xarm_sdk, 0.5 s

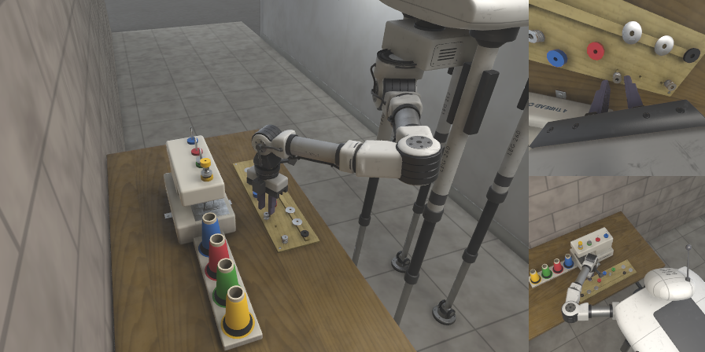R 654 63 49, 1 0 -100, -50 87 0, 26. Base. Camera 949 869 775, -27 -77 -58, -94 33 0
arm.set_servo_cartesian([653.6, 62.5, 49.1, -179.9, 0.4, -150.2])
arm.set_gripper_position(203)
base.move(0.0, 0.0, 0.0)

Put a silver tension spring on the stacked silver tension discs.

arm.set_servo_cartesian([653.7, 63.1, 31.7, -179.9, 0.4, -150.1])
base.move(0.2, 0.2, 0.0)
